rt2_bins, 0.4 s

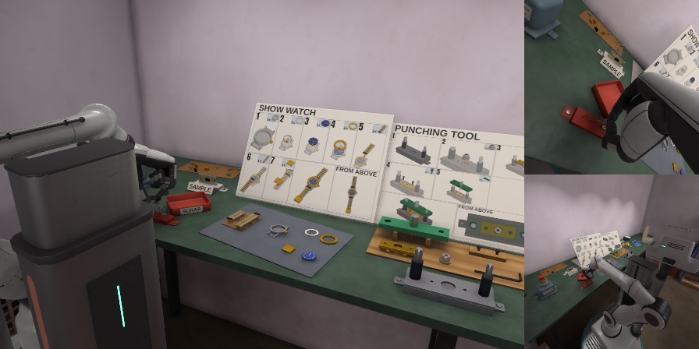R 46 -334 59, -17 -2 -98, 3 -100 2, 0, tips 24 55 155, 26 77 157, 10 64 89, -14 60 79, -31 59 73. Base. Camera -793 345 539, 54 -77 -35, -82 -57 0

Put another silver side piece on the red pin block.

0 127 125 123 134 129 130 255 128 128 128 128 128 128 128 128 128 128 128 128 128 128 128 128 128 128
